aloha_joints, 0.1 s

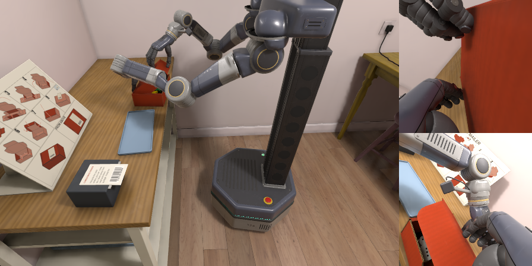R joints 29 57 -51 102 53 -81 4, 521 -41 911, 14 14 -98, 70 69 20, 63, tips 15 8 124, 21 86 126, 4 86 125, -13 86 121, -27 89 109. L joints 9 67 -51 40 91 -65 -75, 654 -19 810, 19 -24 -95, -7 96 -26, 88, tips 15 5 124, 21 -98 126, 4 -98 125, -13 -98 122, -28 -99 105. Torso joints 449. Base. Camera 177 931 1310, 13 -77 -63, -99 -15 -2
[0.150, 1.176, -0.892, 0.705, 1.592, -1.136, -1.304, 0.91, 0.015, 0.005, 0.124, 0.021, -0.098, 0.126, 0.004, -0.098, 0.125, -0.013, -0.098, 0.122, -0.028, -0.099, 0.105, 0.502, 0.991, -0.889, 1.788, 0.926, -1.412, 0.068, 0.65, 0.015, 0.008, 0.124, 0.021, 0.086, 0.126, 0.004, 0.086, 0.125, -0.013, 0.086, 0.121, -0.027, 0.089, 0.109, 0.449, 0.000, 0.000, 0.000]

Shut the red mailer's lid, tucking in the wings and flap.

[0.149, 1.177, -0.892, 0.704, 1.592, -1.136, -1.305, 0.92, 0.016, 0.005, 0.125, 0.021, -0.098, 0.125, 0.004, -0.099, 0.125, -0.013, -0.099, 0.122, -0.028, -0.099, 0.105, 0.517, 0.963, -0.887, 1.786, 0.944, -1.379, 0.018, 0.64, 0.014, 0.008, 0.124, 0.021, 0.084, 0.126, 0.004, 0.086, 0.125, -0.013, 0.086, 0.121, -0.028, 0.090, 0.109, 0.449, 0.000, 0.000, 0.000]
